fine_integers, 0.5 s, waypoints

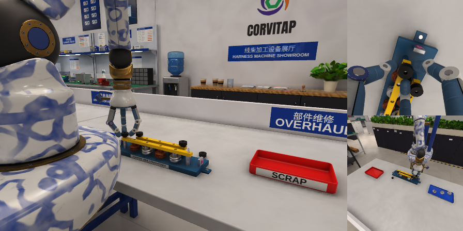R 406 138 896, 0 0 -100, 98 -22 0, 30, tips 0 -23 146, 20 12 147, -20 12 146. Base. Camera -94 -361 1111, 84 50 -22, 52 -86 0
40605,13780,89623,24490,19669,-23,3049,0,-2315,14614,1987,1169,14662,-2029,1193,14619,0,0,0

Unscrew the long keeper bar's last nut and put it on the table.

40646,13804,89602,31290,2742,98,3012,0,-2324,14613,1969,1106,14659,-1970,1152,14613,11,1,-1
